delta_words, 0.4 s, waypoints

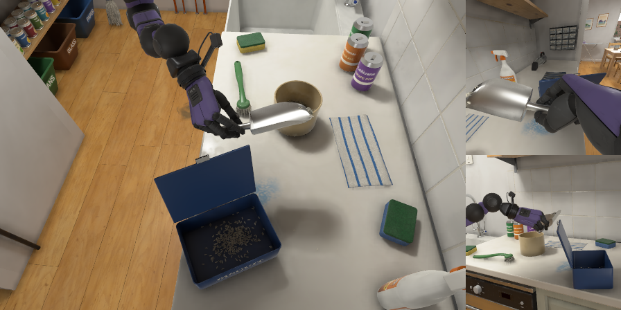R -2 518 395, 68 72 -15, -8 -14 -99, 9, tips 15 34 122, 24 58 122, 6 58 123, -8 29 64, -18 31 57. Base. Camera 710, -2 85 53, 100 3 0

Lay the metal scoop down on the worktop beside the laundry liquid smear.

R right 2 down 115 near 26 tipaway 10 cw 7 tipleft 6 close 9t505521491i498490497m499495498r500500499l501500501
